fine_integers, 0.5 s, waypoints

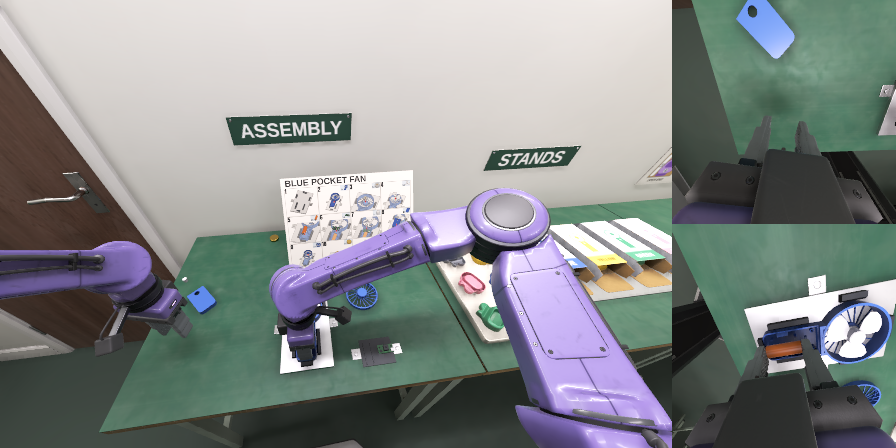R 366 23 48, 0 0 -100, 100 -3 0, 49. L 416 300 103, 0 0 -100, -26 -97 0, 36. Base. Camera 134 -13 596, 76 -12 -64, -15 -99 0
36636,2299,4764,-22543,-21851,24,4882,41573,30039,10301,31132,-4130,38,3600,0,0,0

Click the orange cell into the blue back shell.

36666,2331,3257,-22557,-21845,9,3888,41579,30043,10292,31124,-4138,39,3600,4,0,0
